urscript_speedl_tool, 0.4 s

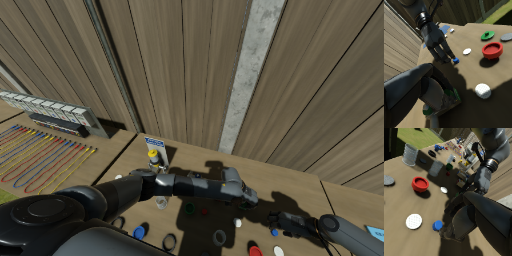R 385 715 106, 0 100 1, -88 0 48, 37, tips 17 20 124, 26 73 125, 6 74 124, -15 74 121. L 264 716 206, 2 100 -1, -96 2 27, 15, tips 17 -28 123, 24 -57 123, 6 -62 124, -13 -55 121. Base. Camera 775, 0 68 73, 100 0 0

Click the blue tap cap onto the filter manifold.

speedl(in_tool([0.006, -0.011, 0.022, 0.00, 0.00, 0.00]), a=5) # right
rq_move(157) # right
set_thumb([0.000, 0.000, 0.000]) # right
set_index([0.000, 0.000, 0.000]) # right
set_middle([0.000, 0.000, 0.000]) # right
set_ring([0.000, 0.000, 0.000]) # right
speedl(in_tool([0.000, 0.000, 0.000, 0.00, 0.00, 0.00]), a=5) # left
rq_move(254) # left
set_thumb([0.000, 0.002, 0.000]) # left
set_index([0.000, 0.000, 0.000]) # left
set_middle([0.000, 0.000, 0.000]) # left
set_ring([0.000, 0.000, 0.000]) # left
set_base([0.000, 0.000, 0.000])
